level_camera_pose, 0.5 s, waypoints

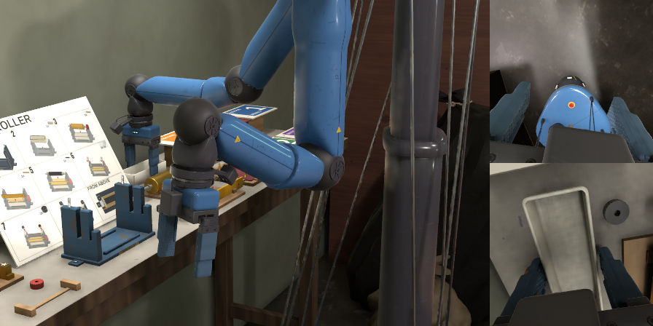R -283 594 2050, 0 100 0, 89 0 -47, 64. L -100 488 1161, -11 99 -8, -62 0 79, 94. Camera 624, 0 27 96, 100 0 0
R429648763500600500589500453064 L475622540489599492438500579094

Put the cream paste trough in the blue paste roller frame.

R429647763500600501589500453046
